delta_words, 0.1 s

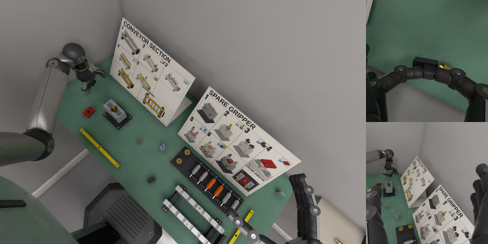R 207 392 -1, -41 7 91, 86 -29 42, 126, tips 0 -75 145, 23 74 147, 0 74 147, -23 74 147. L -357 841 524, -7 99 10, -23 8 -97, 9, tips 0 16 129, 23 -83 143, 0 -11 131, -23 -83 143. Base. Camera 888, 10 92 37, 99 -11 0

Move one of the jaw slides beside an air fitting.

R near 1 tipaway 0 L right 20 down 5 near 28 ccw 13 close 9t500494497i500503502m500509495r500502501 B500500500
